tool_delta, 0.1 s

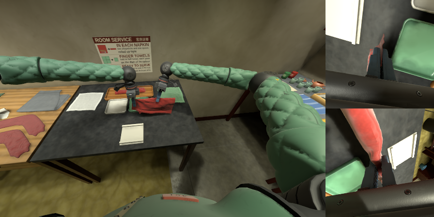R -32 495 556, -30 85 -44, 10 -43 -90, 9. L -188 516 531, 2 98 -17, -11 18 98, 2. Base. Head -7 46. Camera 1434, 1 72 69, 100 -1 0

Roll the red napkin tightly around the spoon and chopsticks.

R500500500500500500496 L500500500500500500501 B501508500 E500500
